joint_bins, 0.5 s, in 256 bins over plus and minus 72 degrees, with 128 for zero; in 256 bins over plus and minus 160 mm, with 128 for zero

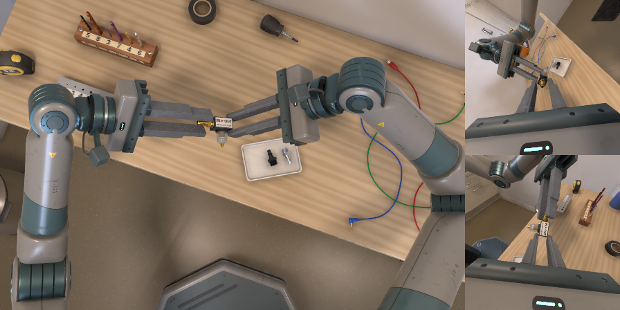R joints 33 59 -13 116 -78 80 -26, 545 -280 983, 24 72 -65, 92 -37 -7, 21. L joints 57 -6 -33 77 -92 92 -104, 571 -223 1009, -36 -81 -46, -37 58 -73, 30. Torso joints 644. Camera 385 -187 1836, 13 -7 -99, -44 -90 1

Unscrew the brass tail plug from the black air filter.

128 128 128 128 128 128 128 0 128 128 128 128 128 128 128 0 128
